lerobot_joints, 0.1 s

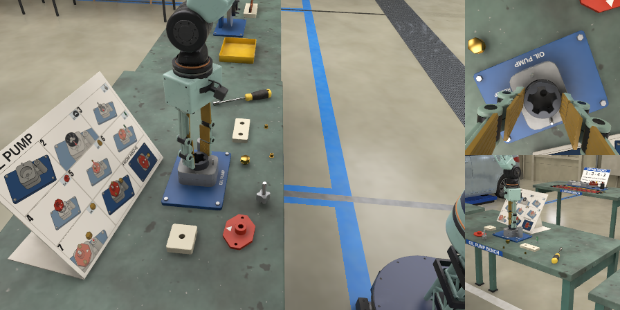R joints 1 49 93 0 38 28, 874 -19 92, 0 0 -100, 50 87 0, 57. Torso joints 153. Camera 714 712 691, 7 -77 -63, -99 -10 2
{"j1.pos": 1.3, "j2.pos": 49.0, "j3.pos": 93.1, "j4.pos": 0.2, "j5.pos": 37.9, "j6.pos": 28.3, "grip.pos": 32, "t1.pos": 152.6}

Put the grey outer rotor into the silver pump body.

{"j1.pos": 1.3, "j2.pos": 49.2, "j3.pos": 93.1, "j4.pos": 0.2, "j5.pos": 37.7, "j6.pos": 28.3, "grip.pos": 27, "t1.pos": 152.6}
